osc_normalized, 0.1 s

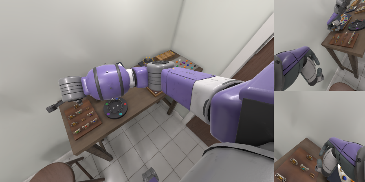R 547 38 67, 7 2 -100, 99 12 7, 5, tips 17 33 106, 18 61 108, 6 44 74, -10 40 66. L 419 317 128, 0 0 -100, -90 43 1, 4, tips 18 -33 107, 18 -61 108, 6 -43 74, -10 -40 66. Base. Head -34 52. Camera 149 -42 507, 51 -34 -79, -56 -83 0

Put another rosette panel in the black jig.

[0.019, 0.036, -0.033, -0.003, -0.001, -0.041, 0.90, 0.000, 0.000, 0.000, 0.000, 0.000, 0.000, 0.000, 0.000, 0.000, 0.000, 0.000, 0.000, 0.000, 0.000, 0.000, 0.000, 0.000, 0.000, 0.90, 0.000, 0.000, 0.000, 0.000, 0.000, 0.000, 0.000, 0.000, 0.000, 0.000, 0.000, 0.000, 0.000, 0.000, 0.000, 0.000, 0.000]
